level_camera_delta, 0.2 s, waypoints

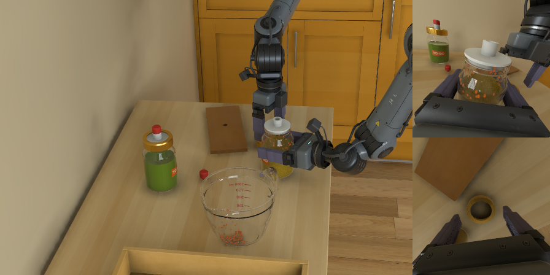R 122 949 1595, 0 100 0, 58 0 82, 94. L 119 926 1476, -83 10 55, 56 0 83, 85. Base. Camera 1003, -3 52 85, 100 5 0

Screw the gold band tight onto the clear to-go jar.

R500505499500501500500 L500500500500500500490 B500500500
